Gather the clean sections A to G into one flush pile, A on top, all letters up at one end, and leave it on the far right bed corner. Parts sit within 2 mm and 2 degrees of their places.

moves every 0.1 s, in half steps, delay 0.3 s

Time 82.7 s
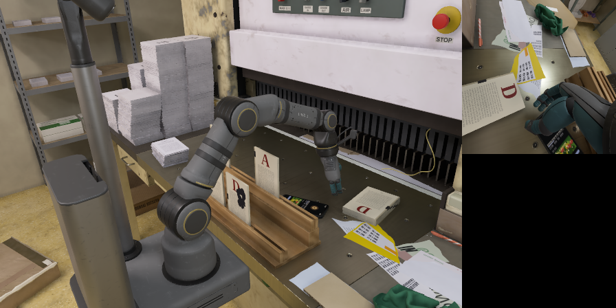C525 R572649501534585541484548414028t512519605i518559605m504559605e498575462

R400438560473434472500t500501500i500501500m500499500
R400438561473434474500
R397438563475432475500t500499500
R396440565475432475500
R394440566477432475500
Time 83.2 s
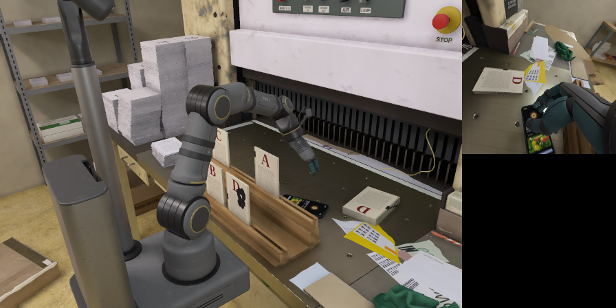C525 R553637512532586539531529409023t513522604i518557605m504558605e482566460

R394442566477432475500
R394444566477432475500
R396446565474432477500
R396446565474432477500
R396450565474432477500
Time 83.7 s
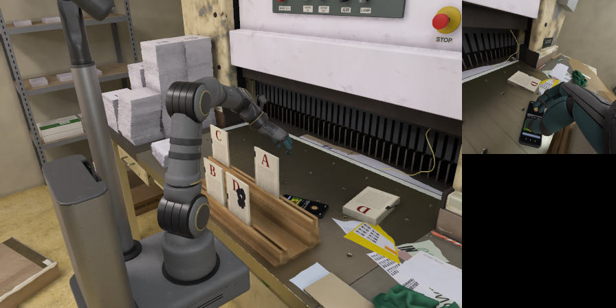C525 R532625525529588538572506431024t513521604i518558605m504558605e472562454

R397452563473434474500
R400458561473434472500
R403462558471436472500
R405466557471436472500
R410472555472438470500
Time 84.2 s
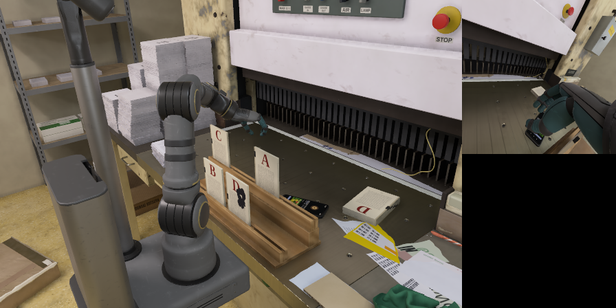C525 R512615538527590535594483471024t513521604i518558605m504558605e466561451

R416478550473440468500
R420486545475444468500
R425492541477450469500
R436496536478456472500
R446500529481462475500
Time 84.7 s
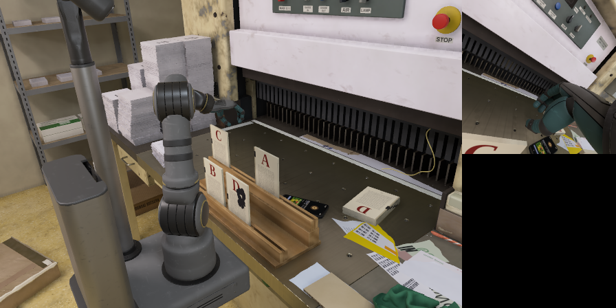C525 R494609548532590530591462516024t513521604i518558605m504558605e464561451

R459502522486470479500
R474502515492480485500
hold
R497500501499496497500
hold
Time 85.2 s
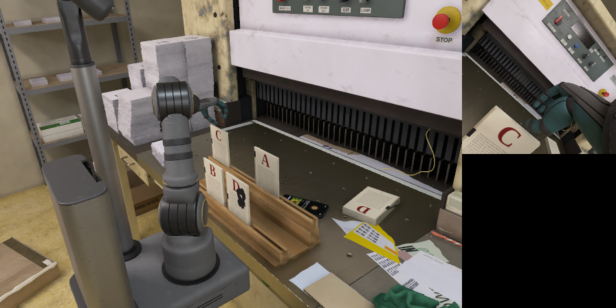C525 R482609555541587527575451545024t513521604i518558605m504558605e463561453

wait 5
R505500497
hold
hold
hold
hold
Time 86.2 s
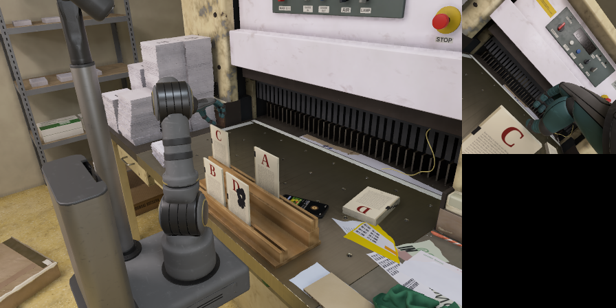C525 R481609555542587528572450548024t513521604i518558605m504558605e462561454

R503518499
R503536499
R503554499
R503560499t500502500i500497500m500498500
R503552499t500501500i500499500m499500500
R503542499t500506499i500496499m500499500
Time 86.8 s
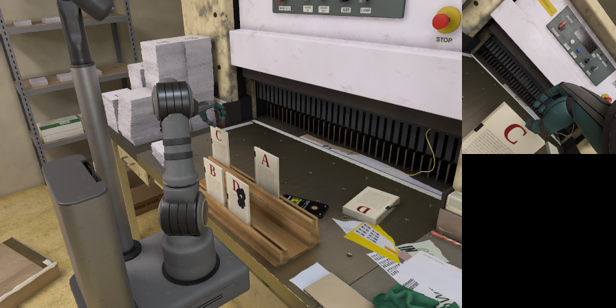C525 R481612555542587528572450548024t513521604i518558605m504558605e463562454

R503524499t500503500i500497500m500497500
Ri500498500m500499500
R503504499t500499500m500499500
Rt500501500i500499500
Rt500505499i500497499m500498499
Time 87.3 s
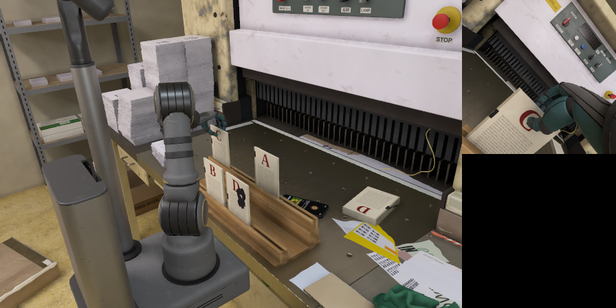C525 R481621555542586528572450548017t513525604i518554605m503555605e463563457

Rt500503500i500496500m500495500
Rt500502501
Rt500502501i500497501m500496501
Rt500503500i500496500m500496500
Rt500505500i500495500m500495500
Rt499500500i500497500m500495500
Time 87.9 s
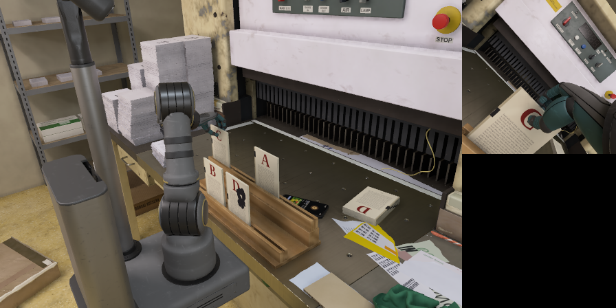C525 R481621555542587528572450548011t513528604i518550605m503551605e463563458

Ri500500499m500495500
Rt500505498i500496498m500500499
Rt501511497i500495498m500500498
Ri500495499m500499498
hold
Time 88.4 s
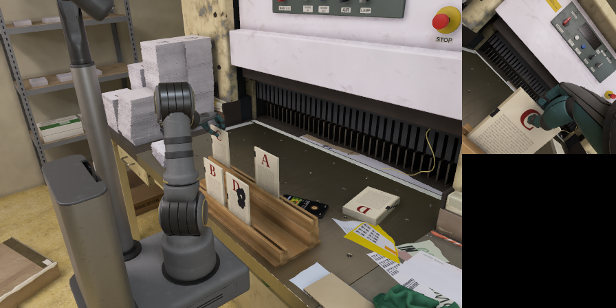C525 R481621555542587528572450548006t512528605i518547606m503546606e463563458

Ri499494498m500497499
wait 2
R503492499
R503482499
R503468499
R503458499
R503446499
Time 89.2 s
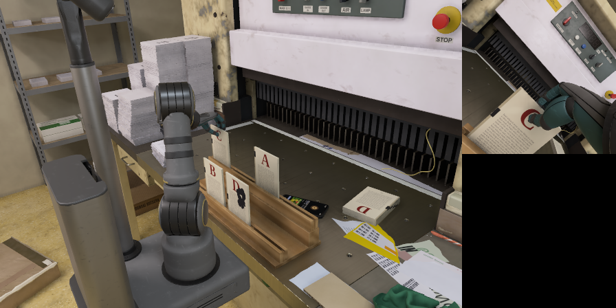C525 R481621555542587528572450548004t513530605i517547605m503547605e463563457

R504438499500502500500
R513438494503508505500
R525442489505516510500
R540454482509528518500
R550464477511536523500
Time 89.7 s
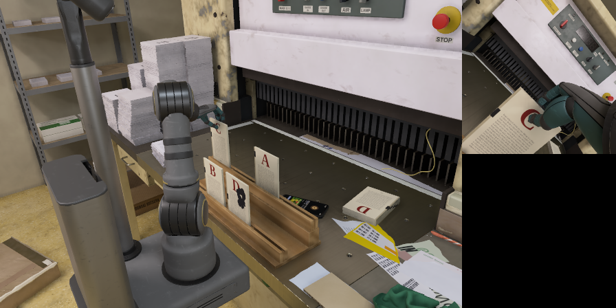C525 R481613555542587527572450548004t513530605i517547605m503547605e463562455

R560474471512544527500
R570482466513550530500
R580492461515556530500
R585500459517562531500
R593506455519564532500
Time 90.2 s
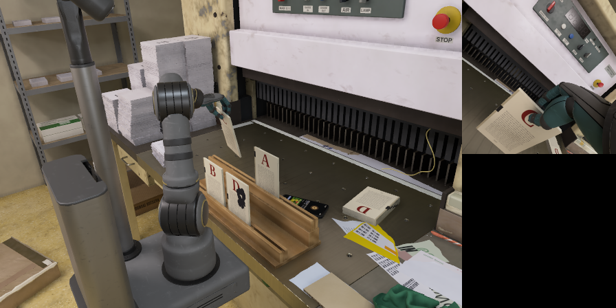C525 R488605552536590525585457531003t513531604i517546605m503547605e463561453

R596510452519566532500
R601514449519566532500
R604520448519568532500
R609524445519568532500
R609526444520568530500
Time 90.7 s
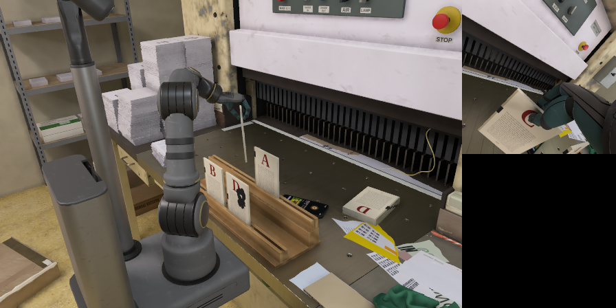C525 R504605544526594523596475490003t513531604i517546605m503547605e466562455

R612528442522568528500
R612532440525568527500
R612534440525568527500
R613536438528566524500
R613536438530566523500
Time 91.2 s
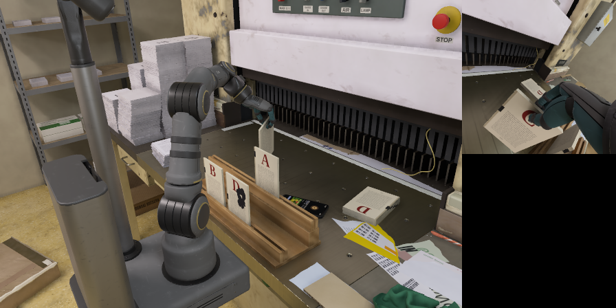C525 R524609534517595526584499446003t513531604i517546605m503546605e472563458

R612538436534566520500
R611538438534566518500
R609538437535566516500
R607538438535566514500
R605538438538566513500
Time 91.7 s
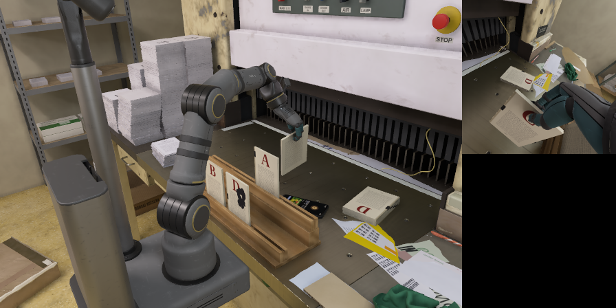C525 R546616523515592537550525417003t513531604i517546605m503546605e480566461

R602538441539564511500
R600538440540564511500e559524486
R594536445541562509500e557524481
R590536445542560508500
R582532449540556505500
